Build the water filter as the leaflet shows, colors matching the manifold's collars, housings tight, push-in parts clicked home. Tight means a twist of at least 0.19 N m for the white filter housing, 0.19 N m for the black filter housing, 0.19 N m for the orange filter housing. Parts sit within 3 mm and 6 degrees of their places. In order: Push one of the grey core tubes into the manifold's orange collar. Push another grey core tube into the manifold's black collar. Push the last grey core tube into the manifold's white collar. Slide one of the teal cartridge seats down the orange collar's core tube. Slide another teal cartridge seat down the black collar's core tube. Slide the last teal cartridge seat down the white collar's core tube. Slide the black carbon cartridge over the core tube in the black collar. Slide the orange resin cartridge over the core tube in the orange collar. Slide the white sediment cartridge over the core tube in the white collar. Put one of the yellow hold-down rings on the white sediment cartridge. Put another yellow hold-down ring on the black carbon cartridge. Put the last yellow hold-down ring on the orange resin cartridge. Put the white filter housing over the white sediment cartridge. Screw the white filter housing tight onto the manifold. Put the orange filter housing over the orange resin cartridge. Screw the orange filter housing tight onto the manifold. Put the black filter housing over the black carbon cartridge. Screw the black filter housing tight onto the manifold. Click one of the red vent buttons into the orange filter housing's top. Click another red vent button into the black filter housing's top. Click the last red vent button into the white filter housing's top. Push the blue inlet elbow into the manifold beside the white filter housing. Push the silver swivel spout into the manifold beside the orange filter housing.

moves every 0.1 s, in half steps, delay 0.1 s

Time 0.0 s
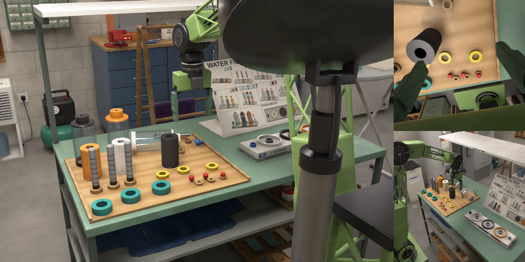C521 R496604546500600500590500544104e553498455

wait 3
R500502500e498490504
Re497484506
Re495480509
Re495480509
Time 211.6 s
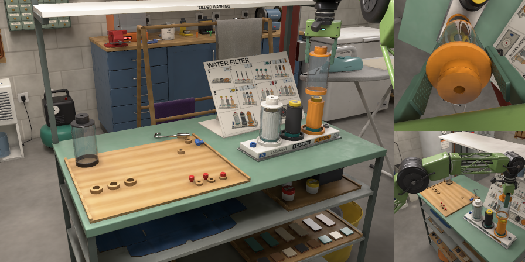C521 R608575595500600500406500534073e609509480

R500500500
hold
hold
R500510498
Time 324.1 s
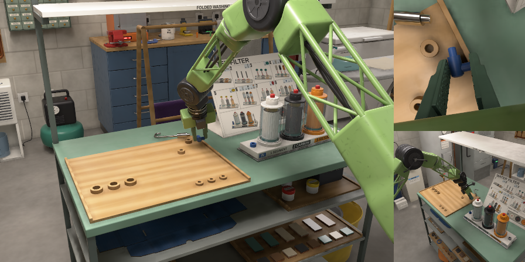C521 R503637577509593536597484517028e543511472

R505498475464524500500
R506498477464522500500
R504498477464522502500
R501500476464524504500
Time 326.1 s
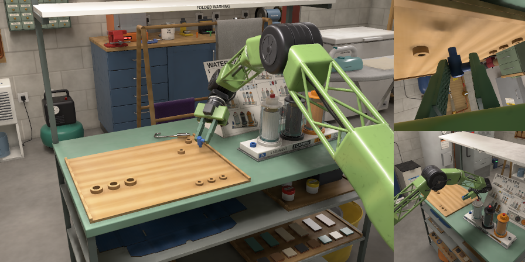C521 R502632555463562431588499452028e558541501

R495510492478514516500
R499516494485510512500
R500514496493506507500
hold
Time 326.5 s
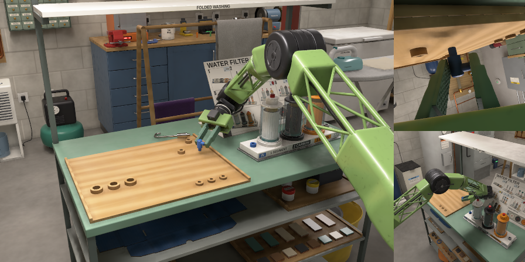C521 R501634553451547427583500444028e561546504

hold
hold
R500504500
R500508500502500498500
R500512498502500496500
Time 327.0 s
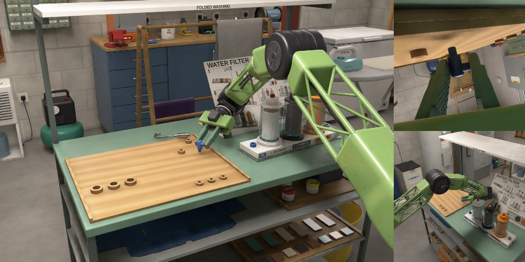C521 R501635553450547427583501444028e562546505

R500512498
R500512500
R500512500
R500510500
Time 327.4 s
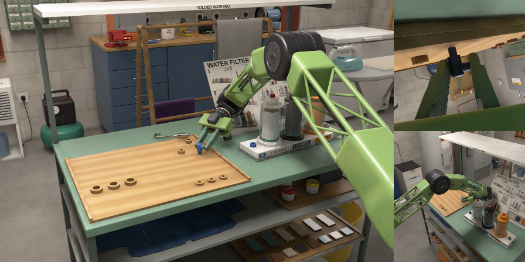C521 R501637553451548427583499444028e561547505

R500500500
hold
hold
hold
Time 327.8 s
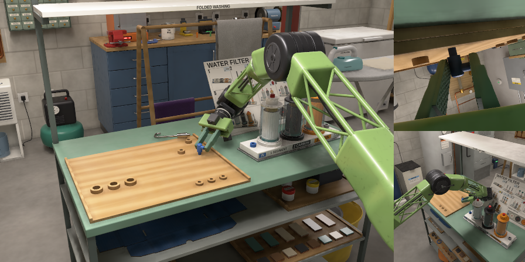C521 R501637553451548427583500444028e561547505

hold
hold
R500500500500500500510
R500500500500500500505
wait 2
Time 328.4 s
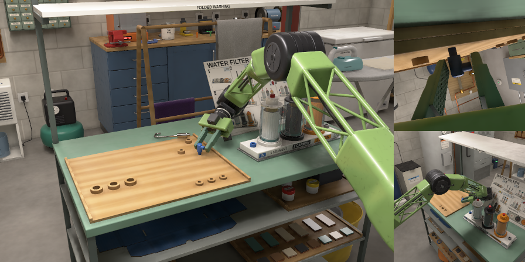C521 R501637553451548427583499444033e561547505

R500500500500500500508
hold
hold
hold
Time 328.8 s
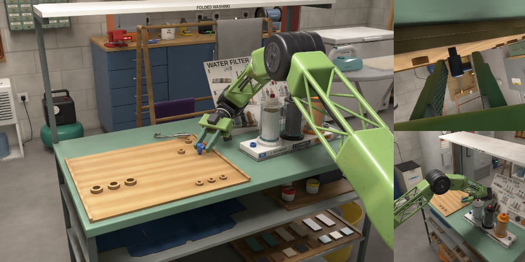C521 R501637553451548427583499444040e561547505

R500498500
R500486500
R500472500
R500458500
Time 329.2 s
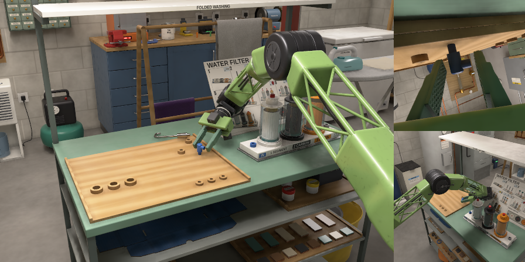C521 R501634553451548427583499444041e562545504

R498454500504500498500
R498462500515500490500
R500478500524502483503
R500492500530502481503
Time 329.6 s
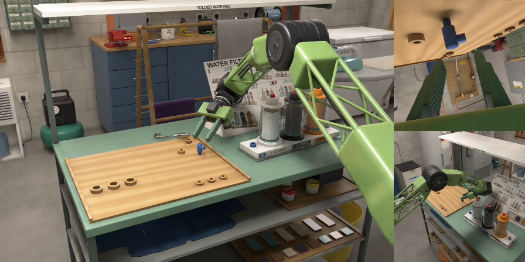C521 R501627553454555431583500444041e562539501

R502500502532502479500
R500504502532502479500
R502504502532502479500
R502504502532502477500
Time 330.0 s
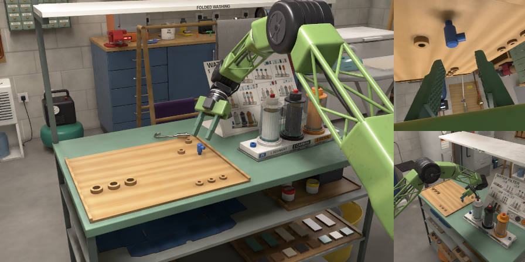C521 R501627554462576446582500442044e560527492

R502502504534502476500
R503502506532502477500
R502500504532502477500
R503500506532502477500
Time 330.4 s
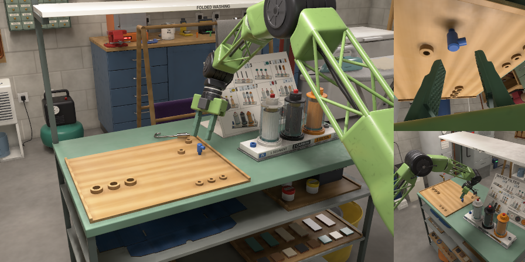C521 R502628554476591466581500441044e556516483

R502498504532502477500
R502500504532502477500
R502498504532502477500
R502496504532500477500
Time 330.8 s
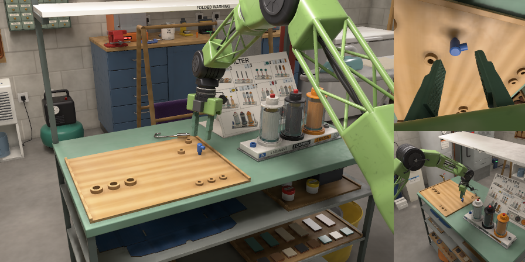C521 R502628555493599491580500440044e551506471

R504496504532502477500
R504500504531502475500
R502504504530502477500
R502514504522502482500
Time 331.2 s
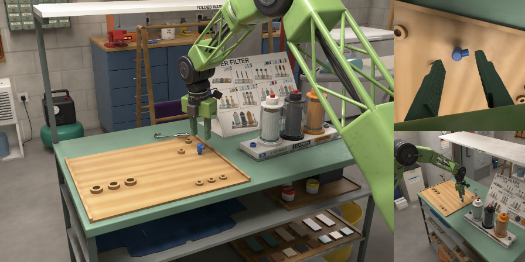C521 R503627556508599511579500439044e547503465

R504518502515502486500
R502514502507500493500
hold
hold
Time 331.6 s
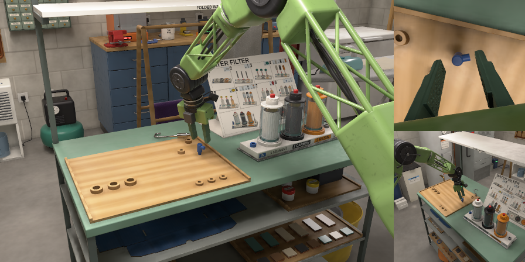C521 R503630557516597520579500439044e543502463

hold
R502524500500504500500
R502546500500506500500
R502550500
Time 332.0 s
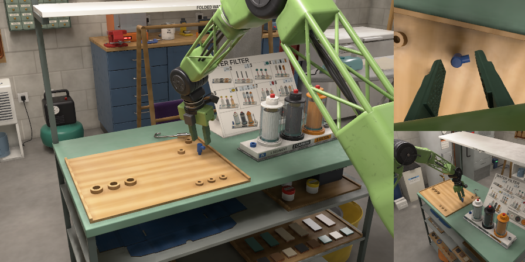C521 R504633557516597520578500437044e542503464

R502532500
R500516500
hold
R500500500
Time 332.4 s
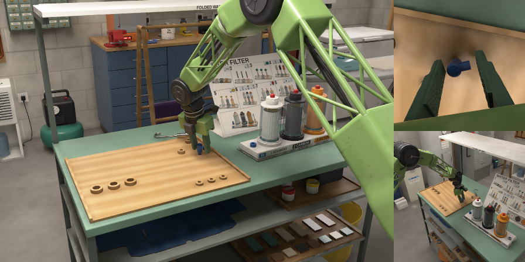C521 R504640557516597520577500437044e540507466

R500500500500500500472
hold
hold
hold
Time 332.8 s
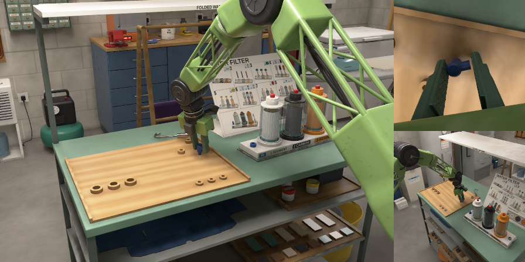C521 R504640556516597520577500437028e540507466

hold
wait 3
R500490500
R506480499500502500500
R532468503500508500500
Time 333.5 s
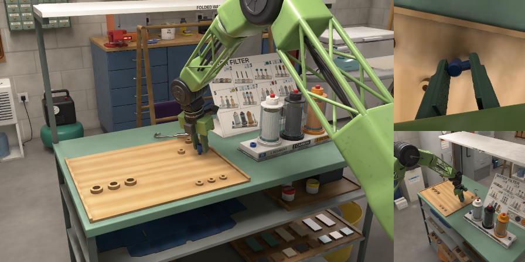C521 R504638556516597520577500437028e541506466

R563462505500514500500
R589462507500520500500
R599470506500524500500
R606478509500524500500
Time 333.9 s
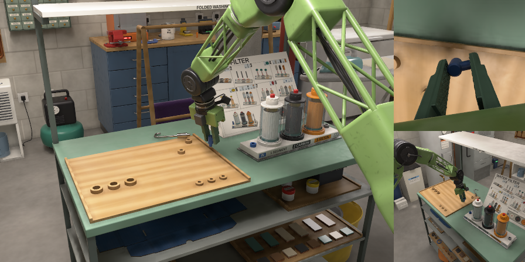C521 R515631557518597519571500430029e548501465

R606480509500524498500
R605484507500524498500
R599492508500522500500
R577504506500518500500
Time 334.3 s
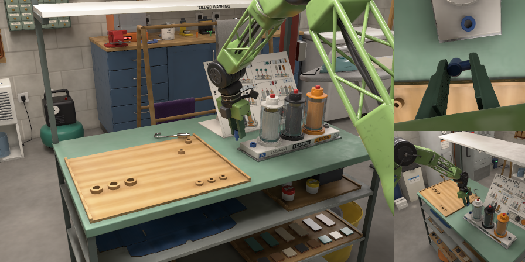C521 R541627559521597515555500417028e564495465

R547518503500512498500
R518518502
hold
hold
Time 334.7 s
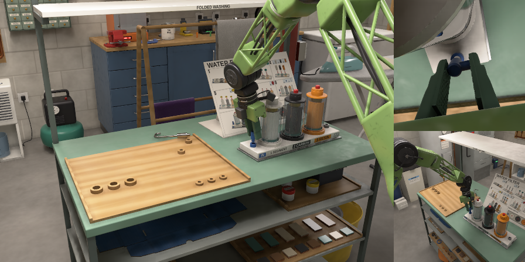C521 R549630560523596513549500413028e566496467

hold
hold
R500504500500502500500
R500510500
R500512502500502500500
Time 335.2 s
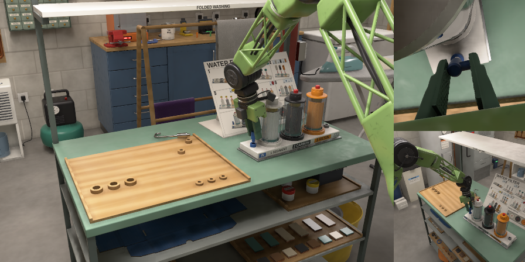C521 R549630560523596513549500413028e566497468

R500512500
R500512500
R500512500
R500512500
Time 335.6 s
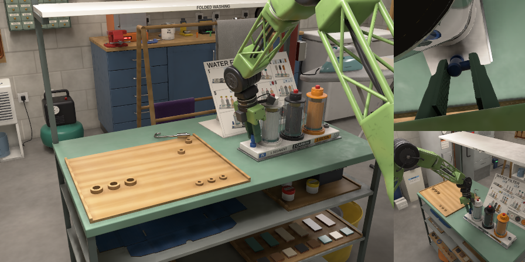C521 R549632560523596513548500412028e566498469

R500512500
R500512500
R500516500
R500520500
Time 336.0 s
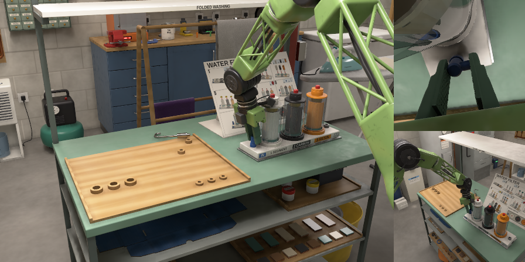C521 R549634560523596513548500412028e565498469

R500500500
hold
hold
hold
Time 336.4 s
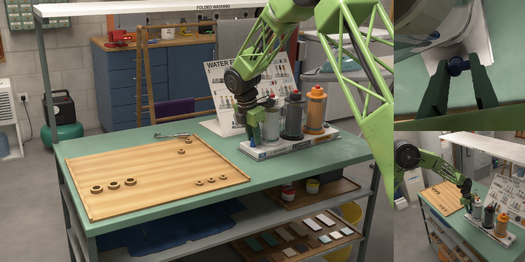C521 R549634560523596513548500412028e566498469

hold
hold
R500496500
R500494500
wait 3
R500496500500500500510
R500498500500500500513
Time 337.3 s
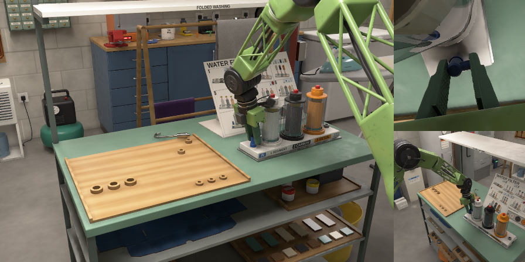C521 R549634560523597512548500412028e566498469

hold
R500504500
hold
R500496500
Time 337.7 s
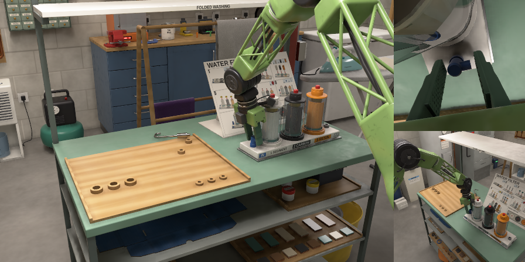C521 R549634560523597512548500412041e566498469

R500470500
R496444500
R476448505502508496500
R453472513505514491485
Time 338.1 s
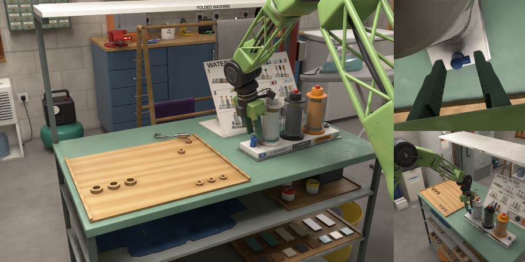C521 R548625560524596513546500411041e565495466

R440498518505516489500
R441504516505516489500
R451506513503512492500
R465506510503508494500
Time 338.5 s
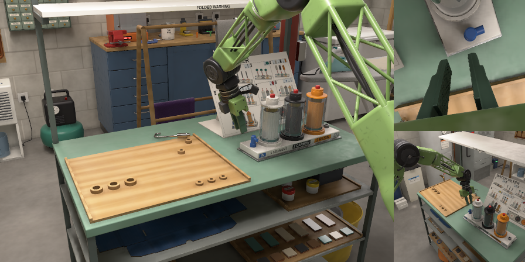C521 R536625564532594512536500407026e556501469

R483502506502506498500
hold
R502500500500500500500
hold
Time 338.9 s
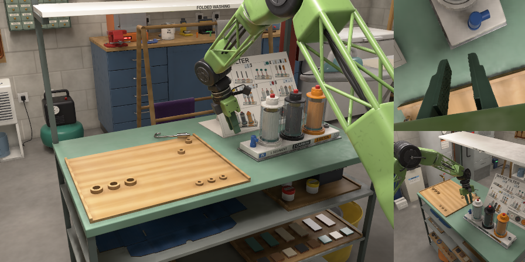C521 R534625564534593512534500406026e554503469

R500500500 B501500500
B509501497
B523504494
B534506491
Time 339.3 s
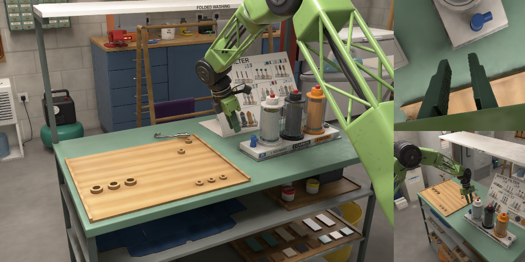C521 R534625569534593512533500406026e553503474

B536506490
B526505492
hold
hold
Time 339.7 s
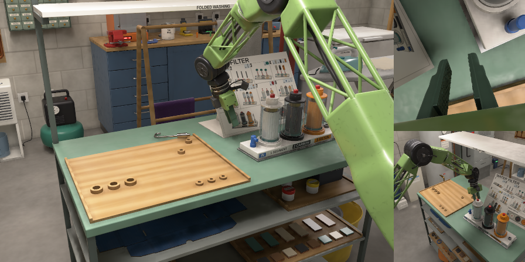C521 R533626581534593511531500405026e551503485

hold
hold
hold
hold
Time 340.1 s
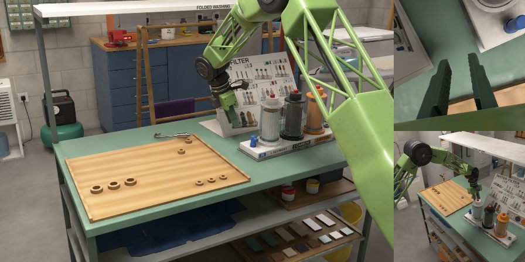C521 R534625580534593511531500405026e551503484

R479504506502506496500
R455506513503512492500
R428512522503518488500
R416512525502522486500
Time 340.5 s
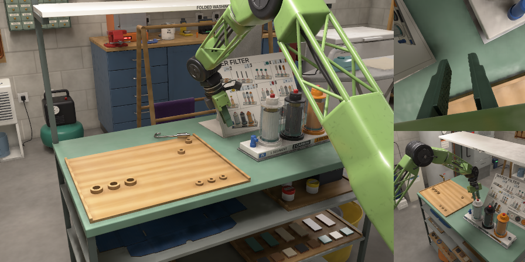C521 R525626582540591510524500403026e544509488

R408516526502524484500
R408514524502526484500
R406512524502526484500
R408514526502524482500
